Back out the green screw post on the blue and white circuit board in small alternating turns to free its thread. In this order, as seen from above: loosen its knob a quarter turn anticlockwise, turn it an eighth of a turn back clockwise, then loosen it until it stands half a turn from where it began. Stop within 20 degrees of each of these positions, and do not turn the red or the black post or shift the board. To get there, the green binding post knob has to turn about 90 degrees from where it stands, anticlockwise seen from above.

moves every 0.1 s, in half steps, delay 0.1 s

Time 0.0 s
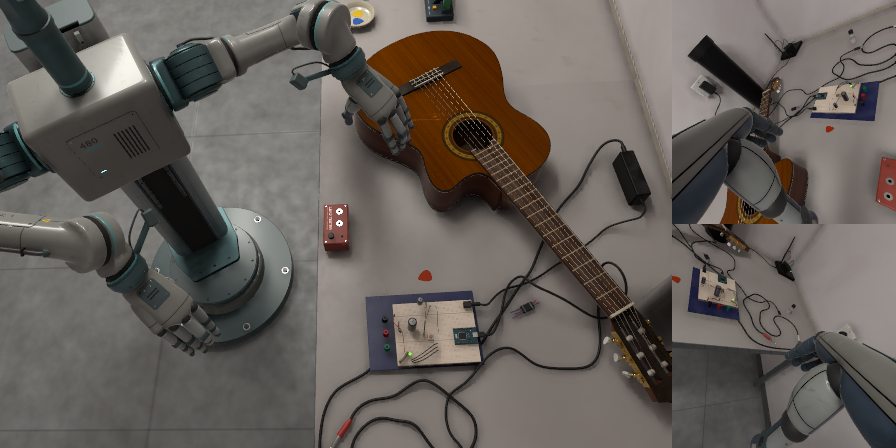C563 R420721318500600500578500437093t515490622i521603619m504605623r487605619l472601598e314660344 L501708400500600500422501562093t515510622i521397619m504395623r487394619l472398598e471716483

hold
Lm500501500
Li498500500m500515501r500508502l500502501
Li496500500m500539494r500536501l501519507
Li495500500m501558477r501558485l504543503
Lm502552466r503562465l508561482
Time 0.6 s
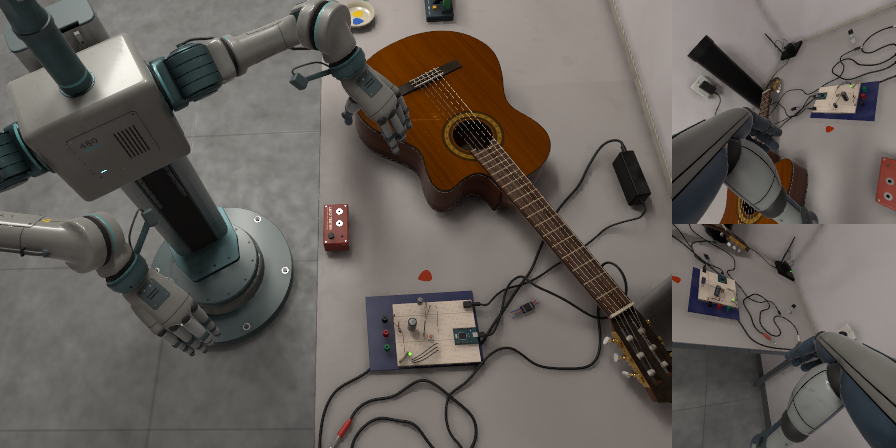C563 R420721318500600500578500437093t515490622i521603619m504605623r487605619l472601598e314660344 L501708400500600500422500562086t515510622i519397619m504421622r487416622l472409603e471716483

Lm502531470r504540462l509550468
Li499500500r503517471l507527470
Lm501503493l503507486
Lt500499500i500501500l502502494
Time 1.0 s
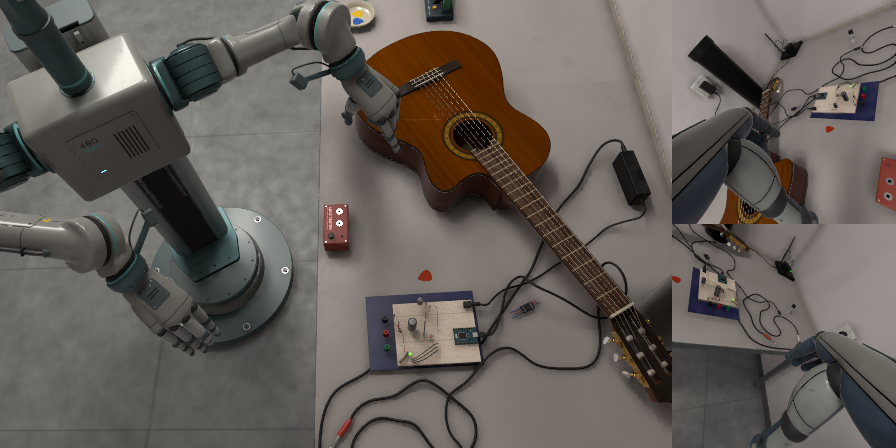C563 R420721318500600500578500437093t515490622i521603619m504605623r487605619l472601598e314660344 L501708400500600500422501562065t515510622i516397619m506463589r491468583l481467575e471716483

L501506488t500488500i499511503r500501497l501501497
L501516470500502500500
L502530448500504500500t500489500
L502542428500506500500t500488500i500510502
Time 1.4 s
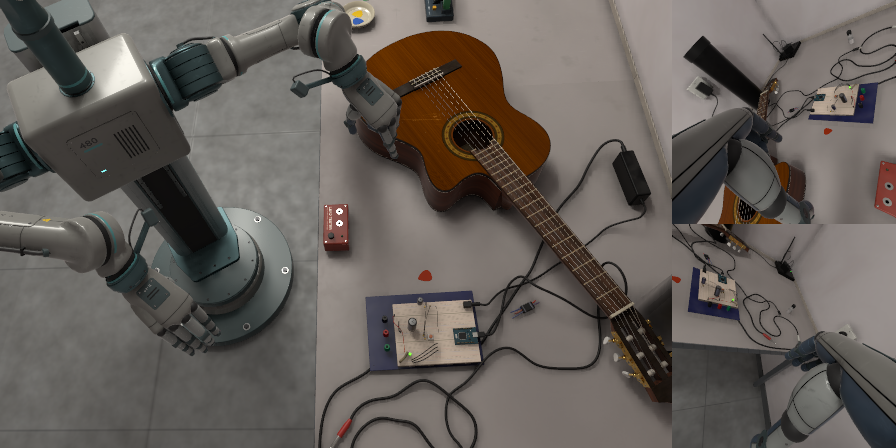C563 R420721318500600500578500437093t515490622i521603619m504605623r487605619l472601598e314660344 L501711396500600500423500563050t515500622i515406621m507463587r491469579l481468571e472715482

L503548418500506500500t500489500i500511502
L503550414t500490500i500512501
L503552414498504500500t500493500i500513501
L503550414498506500500t500495500i500511500
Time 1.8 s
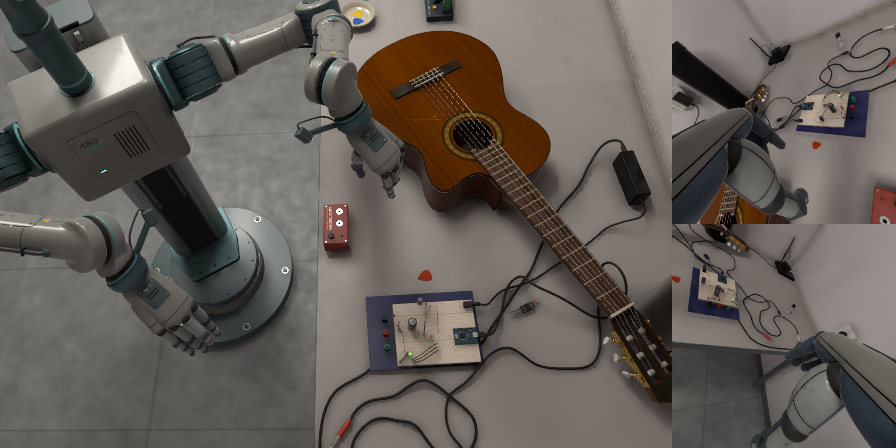C563 R420721318500600500578500437093t515490622i521603619m504605623r487605619l472601598e314660344 L502721378500600500425499566032t515488622i515419623m507463587r491469579l481468571e475708475

L505550414498506498500t500496500i500510500
L505550414498506498500t500495500i500508500
L503550414498506500500t500493500i500506500
L503550412498506500500t500492500
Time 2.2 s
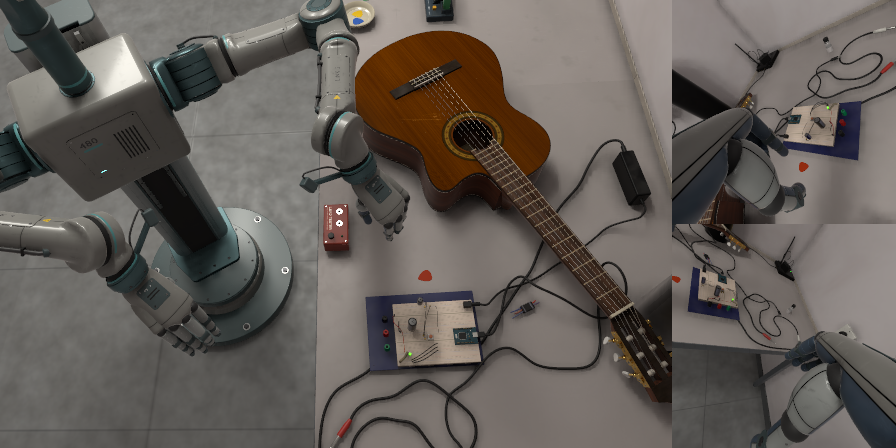C563 R420721318500600500578500437093t515490622i521603619m504605623r487605619l472601598e314660344 L503732359500600501428499569020t515482622i515431623m507463587r491469579l481468571e479700464

L503550414498506500500t500492500
L503550414498506500500t500496498i501506499m500501499r500500499l501500499
L503550414498506500500t501488496i502514497m500502496r500501496l501500497e501496420
L503548414498506498500t500498500i500499500m499500500r500500499l501500500
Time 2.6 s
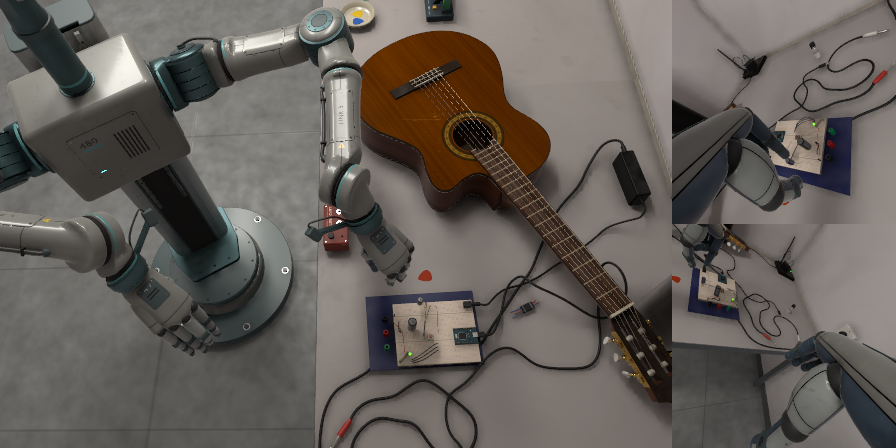C563 R420721318500600500578500437093t515490622i521603619m504605623r487605619l472601598e314660344 L504743340499600501431499573009t515474621i516436622m507464587r491469578l482468571e480695448

L503550414498504498500m500500501
L503548412498504500500m500499502
L504542424498504500500
L502532442498504500500
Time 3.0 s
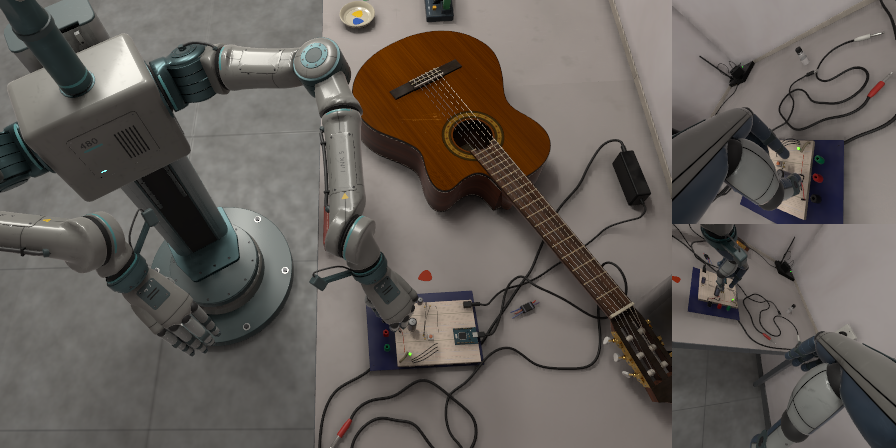C563 R420721318500600500578500437093t515490622i521603619m504605623r487605619l472601598e314660344 L504753321499600501434499575008t515472622i515434623m506464587r491469578l482468570e478695429

L502520466
hold
hold
hold
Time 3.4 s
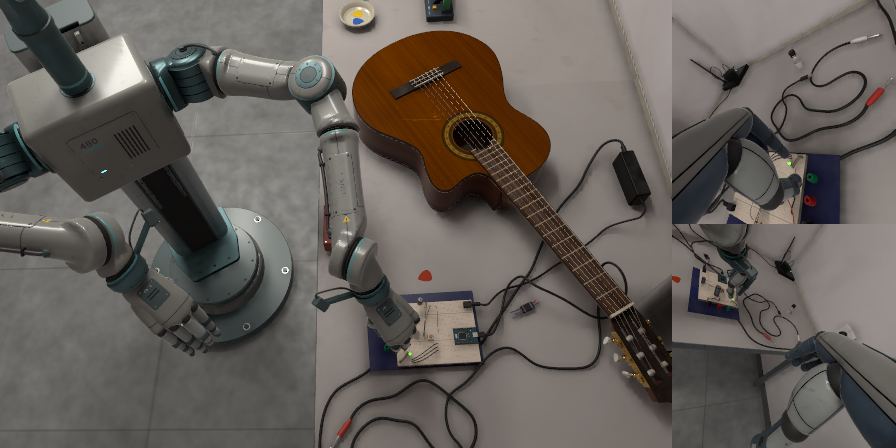C563 R420721318500600500578500437093t515490622i521603619m504605623r487605619l472601598e314660344 L505757315499600500435499576008t515472622i515433623m506464587r491469578l482468570e476697420

hold
L500514502e504512502
L500528504500502498500
L501540506
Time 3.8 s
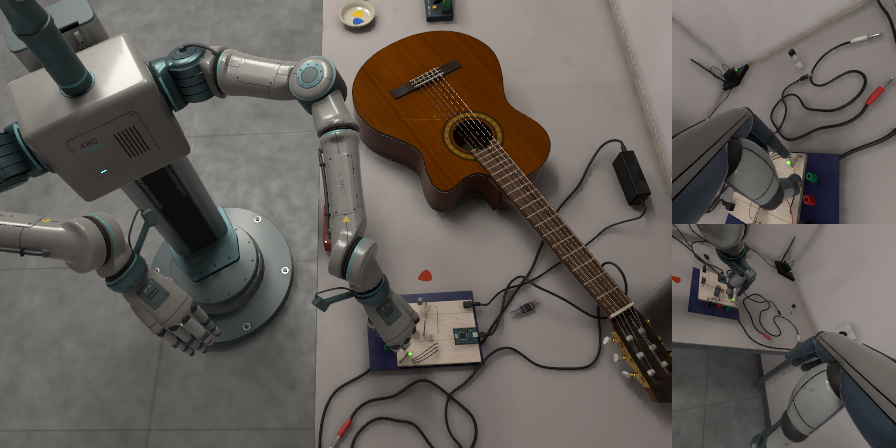C563 R420721318500600500578500437093t515490622i521603619m504605623r487605619l472601598e314660344 L505759316500600500435500576009t515472622i515433623m506464587r491469578l482468570e476698420

L501540506
L500538504
L500532502
L500526500
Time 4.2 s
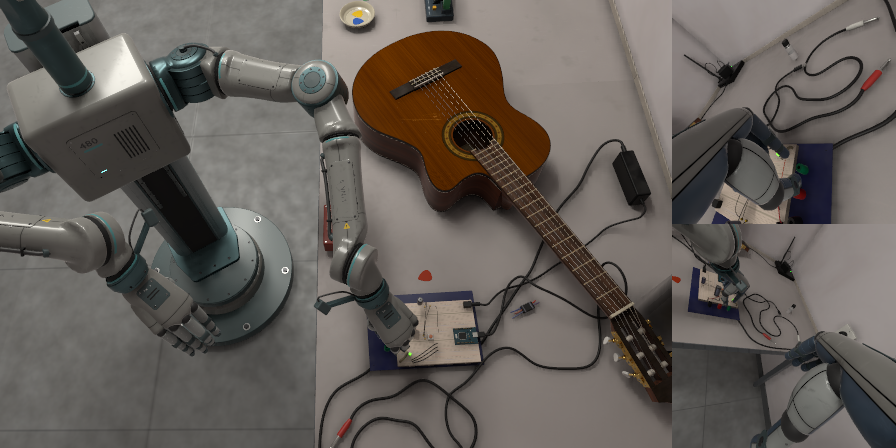C563 R420721318500600500578500437093t515490622i521603619m504605623r487605619l472601598e314660344 L505767316500600500436500577009t515472622i515433623m506464587r491469578l482468570e477701420

L500520500
L500514500
L500510500
L500506500
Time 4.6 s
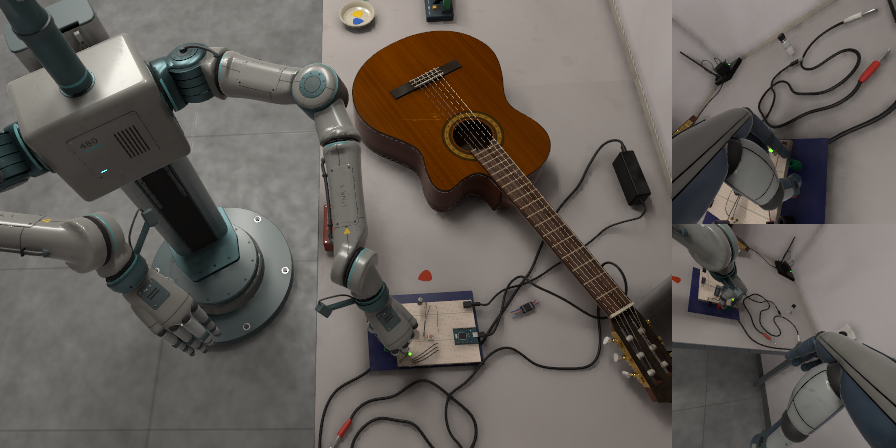C563 R420721318500600500578500437093t515490622i521603619m504605623r487605619l472601598e314660344 L505771316500600500436500577009t515472622i515433623m506464587r491469578l482468570e477702420

hold
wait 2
L498500500t500494500i500502500
hold
Lt500494500i500503500
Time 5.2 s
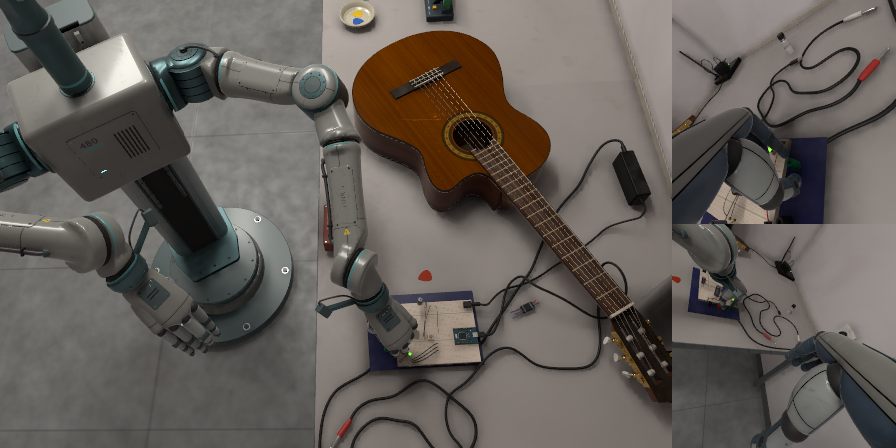C563 R420721318500600500578500437093t515490622i521603619m504605623r487605619l472601598e314660344 L505772317500600500436500577008t515471622i515434623m506464587r491469578l482468570e477702420

L500498500t500495500i501504500
Lt500496500i501505499
Lt500496500i501505499
hold
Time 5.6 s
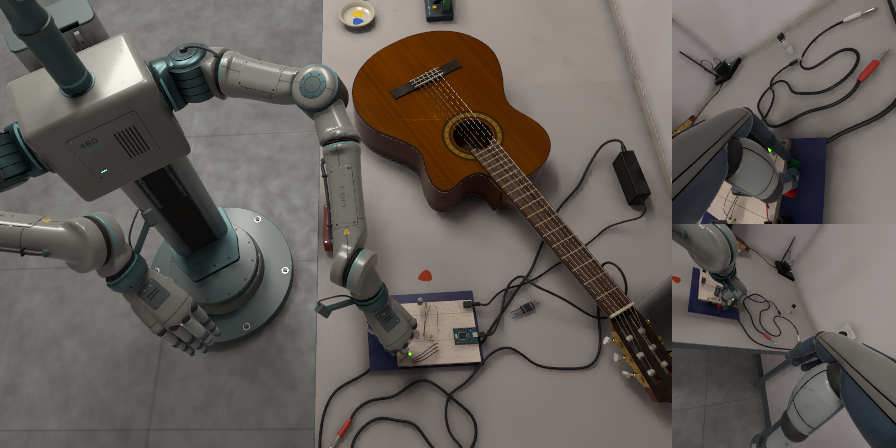C563 R420721318500600500578500437093t515490622i521603619m504605623r487605619l472601598e314660344 L505771316500600500436500577000t515464622i516438622m506464587r491469578l482468570e477702420

Lt500497499i499496501
Lt501489495i500504499m500501497r500501497l501500498
Lt502482491i502513496m500502496r500501496l502501496
Lt503481491i503517495m500502496r500501496
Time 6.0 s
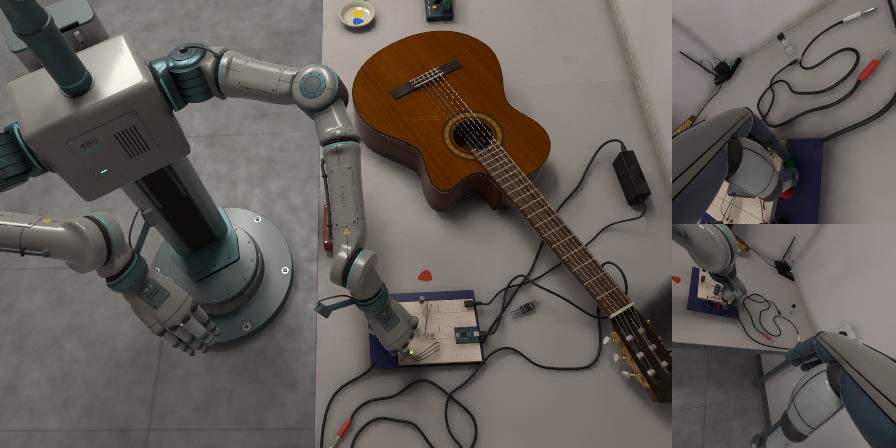C563 R420721318500600500578500437093t515490622i521603619m504605623r487605619l472601598e314660344 L505771317500600500436500577000t515463622i516438622m506464586r491469578l482468570e477702420

Lt502482492m500502496r500501496l502501496
Lm500502496r500501496l501501496
Lm500502496r500501496l501501496
Lm500501496r500501496l501500496
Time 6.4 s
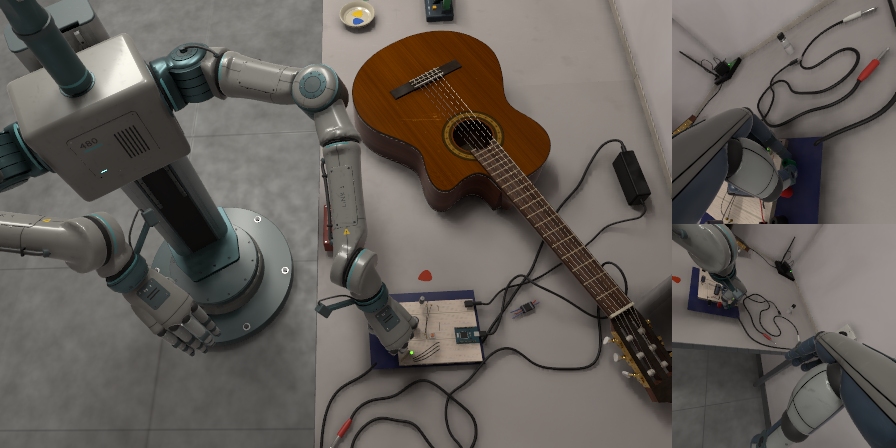C563 R420721318500600500578500437093t515490622i521603619m504605623r487605619l472601598e314660344 L505771317500600500436500577000t515461621i517440622m506466581r492470573l483470564e477702420

Lm500501496r500501496l501500497
L500500500500498500500m501501496r500501496l501500497
L500500500500490500500m501501496r500501496
L498500500500478500500m500501496r500501496l500499498
L498500500500466500500m500501496r500500496e492496481
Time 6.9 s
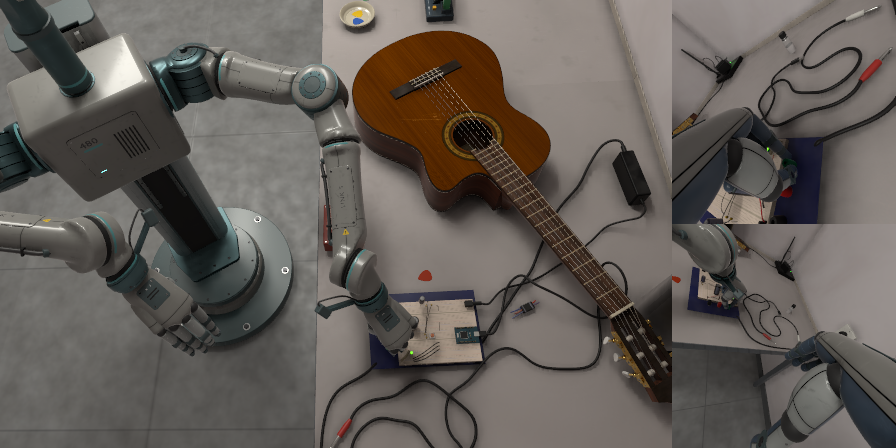C563 R420721318500600500578500437093t515490622i521603619m504605623r487605619l472601598e314660344 L505771317500600500433500575000t515461621i517440622m507467576r492472568l483470559e477702419

L500500498500456500500
L500500498500452498500t503483492m500500497l501499499
L500498498500450498500
L498498500500450500500m500500497r500499498e478498457
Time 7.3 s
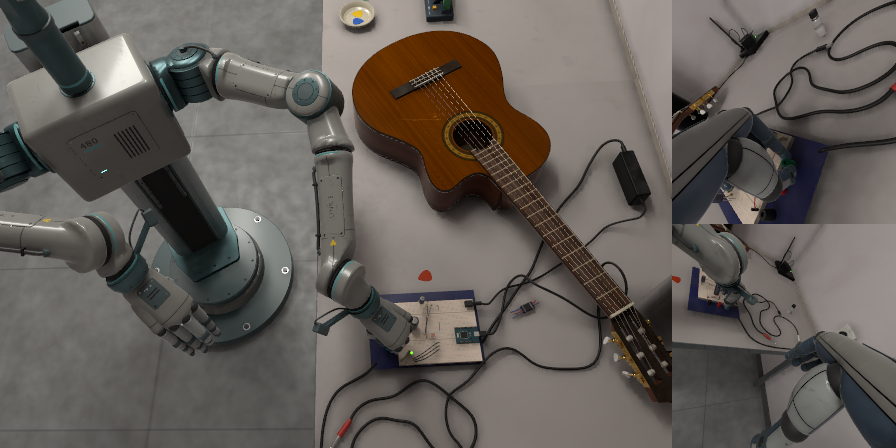C563 R420721318500600500578500437093t515490622i521603619m504605623r487605619l472601598e314660344 L504772316500600500414500551000t515461621i517439622m507468573r492472565l483469557e474700414

L498500498500450500500
L498500498500450500500
L498500498502452500500
L498500498502462500500
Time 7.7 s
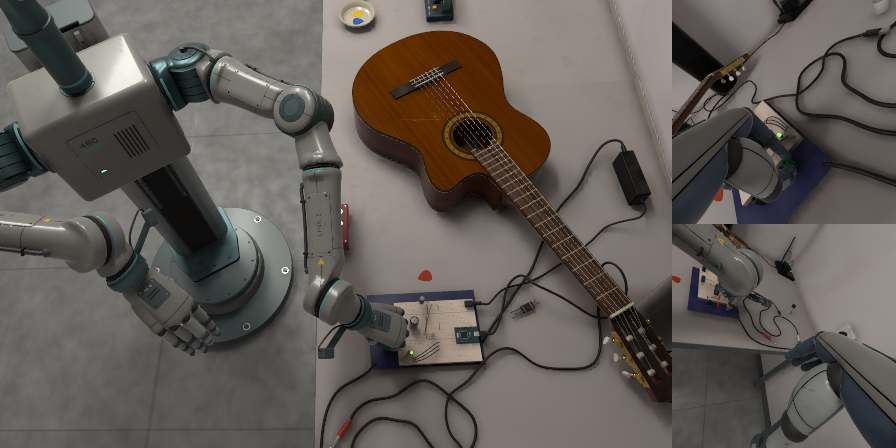C563 R420721318500600500578500437093t515490622i521603619m504605623r487605619l472601598e314660344 L504772316500600499401500516000t515460621i517439622m507468570r492471564l483469556e469700405

L498500498500472500500t504484493i502516495e481512474
L498500500500486500500t504487494i501513496
Lt504489496i501511497r499500498
Lt504491497i501509498
